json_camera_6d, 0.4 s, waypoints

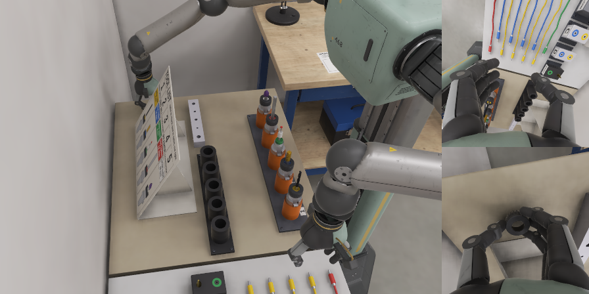R -263 -151 1563, 8 66 74, 99 -11 -1, 35, tips 0 -23 144, 23 16 144, 0 29 147, -23 18 145. L 204 237 885, 0 67 75, -93 26 -24, 56, tips 0 38 145, 23 -36 146, 0 -36 147, -23 -36 146. Base. Camera 1951, 1 -67 -74
{"right": {"position": [-0.263, -0.151, 1.563], "rotation": [-0.076, -0.740, 0.668, 0.994, -0.108, -0.008], "gripper": 0.035, "thumb": [0.000, -0.023, 0.144], "index": [0.023, 0.016, 0.144], "middle": [0.000, 0.029, 0.147], "ring": [-0.023, 0.018, 0.145]}, "left": {"position": [0.204, 0.237, 0.885], "rotation": [0.355, 0.698, -0.622, -0.935, 0.264, -0.238], "gripper": 0.056, "thumb": [0.000, 0.038, 0.145], "index": [0.023, -0.036, 0.146], "middle": [0.000, -0.036, 0.147], "ring": [-0.023, -0.036, 0.146]}, "base": [0.000, 0.000, 0.000]}

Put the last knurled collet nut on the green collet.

{"right": {"position": [-0.263, -0.253, 1.450], "rotation": [-0.075, -0.740, 0.668, 0.994, -0.108, -0.008], "gripper": 0.020, "thumb": [0.000, -0.005, 0.137], "index": [0.023, 0.013, 0.144], "middle": [0.000, 0.006, 0.141], "ring": [-0.023, 0.012, 0.143]}, "left": {"position": [0.205, 0.237, 0.885], "rotation": [0.355, 0.699, -0.621, -0.935, 0.263, -0.238], "gripper": 0.056, "thumb": [0.000, 0.038, 0.145], "index": [0.023, -0.036, 0.146], "middle": [0.000, -0.036, 0.147], "ring": [-0.023, -0.037, 0.146]}, "base": [0.000, 0.000, 0.000]}
